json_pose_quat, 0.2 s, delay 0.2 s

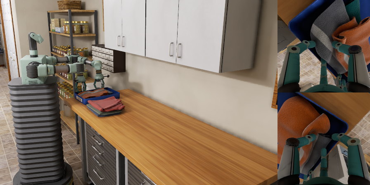R 409 153 70, 5 -13 -99, -35 93 -14, 50, tips 0 -33 146, 29 17 146, -29 17 146. L 592 229 71, 6 -17 -98, 35 -92 17, 52, tips 0 34 147, 29 -17 146, -29 -17 146. Base. Camera 420 -2354 765, 21 94 -28, 98 -21 1
{"right": {"position": [0.409, 0.153, 0.070], "rotation": [0.011, -0.179, 0.981, -0.069], "gripper": 0.050, "thumb": [0.000, -0.033, 0.146], "index": [0.029, 0.017, 0.146], "middle": [-0.029, 0.017, 0.146]}, "left": {"position": [0.592, 0.229, 0.071], "rotation": [0.087, 0.980, 0.179, 0.013], "gripper": 0.052, "thumb": [0.000, 0.034, 0.147], "index": [0.029, -0.017, 0.146], "middle": [-0.029, -0.017, 0.146]}, "base": [0.000, 0.000, 0.000]}

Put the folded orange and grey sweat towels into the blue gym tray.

{"right": {"position": [0.407, 0.156, 0.078], "rotation": [0.012, -0.181, 0.981, -0.068], "thumb": [0.000, -0.033, 0.147], "middle": [-0.028, 0.017, 0.147]}, "left": {"position": [0.589, 0.237, 0.076], "rotation": [0.085, 0.979, 0.183, 0.016], "gripper": 0.051, "thumb": [0.000, 0.033, 0.147], "index": [0.030, -0.017, 0.146]}}
